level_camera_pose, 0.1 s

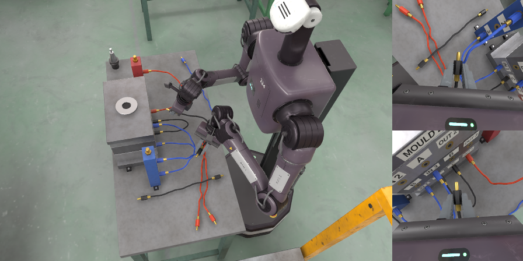R -83 1141 822, -38 91 16, 36 -2 93, 16. L 35 1160 632, -38 89 -26, -85 -22 47, 16. Base. Camera 1348, 1 85 53, 100 -1 0
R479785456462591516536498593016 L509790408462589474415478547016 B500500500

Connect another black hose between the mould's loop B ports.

R479786456462591515533498595000 L507789410460588476418476552000
